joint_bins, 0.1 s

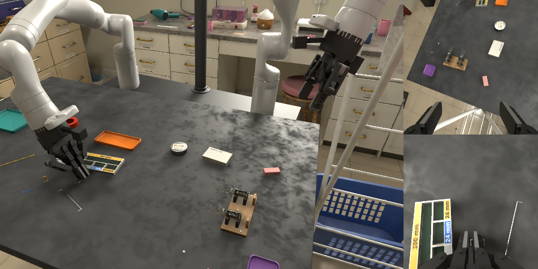R joints 10 66 -24 43 -2 66 76, 695 5 28, -3 41 -91, 100 8 0, 6. L joints -26 15 20 96 -30 72 125, 454 515 242, 30 -26 -92, -91 -37 -19, 85. Camera 1084 545 536, -75 -35 -56, -43 90 1

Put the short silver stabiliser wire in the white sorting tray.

129 128 128 128 128 128 128 24 128 128 128 128 128 128 128 255
